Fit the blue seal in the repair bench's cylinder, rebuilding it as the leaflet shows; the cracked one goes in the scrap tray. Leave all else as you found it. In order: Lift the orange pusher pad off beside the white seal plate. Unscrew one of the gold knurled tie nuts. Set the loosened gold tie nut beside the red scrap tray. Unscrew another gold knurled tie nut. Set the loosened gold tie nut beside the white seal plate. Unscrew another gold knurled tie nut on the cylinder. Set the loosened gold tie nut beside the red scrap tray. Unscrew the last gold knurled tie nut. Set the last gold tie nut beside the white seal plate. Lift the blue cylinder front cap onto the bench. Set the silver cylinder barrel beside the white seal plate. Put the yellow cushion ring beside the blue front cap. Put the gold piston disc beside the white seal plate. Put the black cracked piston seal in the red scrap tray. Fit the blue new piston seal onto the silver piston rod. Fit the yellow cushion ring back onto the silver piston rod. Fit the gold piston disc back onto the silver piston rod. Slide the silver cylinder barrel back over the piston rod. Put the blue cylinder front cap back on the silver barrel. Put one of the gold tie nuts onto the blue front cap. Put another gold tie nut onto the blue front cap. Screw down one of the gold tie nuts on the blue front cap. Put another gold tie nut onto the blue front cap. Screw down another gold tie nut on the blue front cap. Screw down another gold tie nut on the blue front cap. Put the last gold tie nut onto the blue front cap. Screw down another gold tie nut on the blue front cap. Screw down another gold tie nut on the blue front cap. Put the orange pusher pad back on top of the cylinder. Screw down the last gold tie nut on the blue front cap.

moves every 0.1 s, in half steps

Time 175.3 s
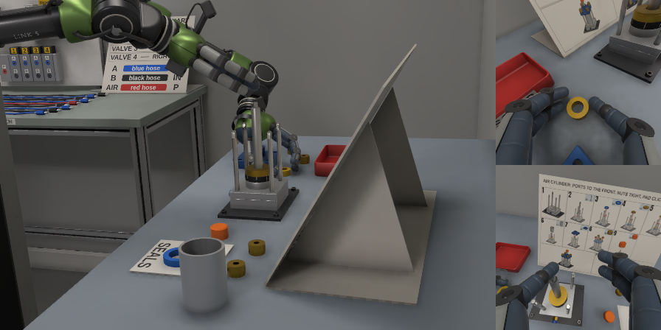C517 R497541506584550479486482403053t500464646i512535647m488535647e361508492 L511593555545557432411522460030t500524645i512478646m488474647e433505599

R513518575 L498450503500492500500t500507501
R505520541 L502420511497480498500t500503501i500498501
L506400516495468497500t500504500i500493501m500496500
R498502503 L508390522492458497500t500508500i500488501m500491500
L511386524492454497500m500491500
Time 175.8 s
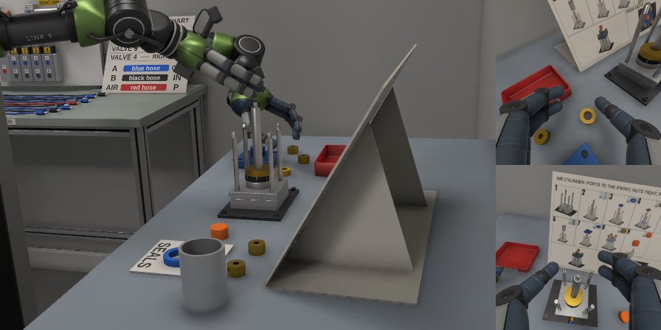C517 R499544514584550479486483403053t500464646i512535647m488535647e364508492 L513577557556556439419522446043t500532646i512472647m488471647e417508599

L513384525489452498500i500493500
L514384526491452496500
L513384525491452496500
R497500501 L512388522491454496500
L509404520491460496500
